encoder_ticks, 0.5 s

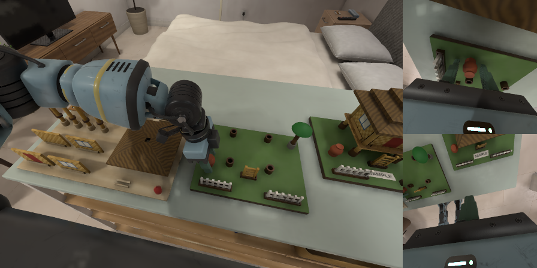R joints 13 130 27 111 128 -83 34, 421 -351 279, 0 -1 -100, -1 -100 1, 0. L joints 118 30 -101 111 -92 63 -9, 447 43 34, 1 -28 -96, 100 0 1, 47. Torso joints 388. Base. Head 12 51. Camera 195 15 465, 61 13 -78, 20 -98 0
2193,3522,2361,3310,3500,1100,2438,0,3395,2391,894,3310,1004,2769,1941,47,388,0,0,2048,2179,2630

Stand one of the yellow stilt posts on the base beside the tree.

2192,3522,2361,3310,3501,1100,2438,0,3450,2414,942,3330,1073,2832,1903,32,388,0,0,2048,2179,2630
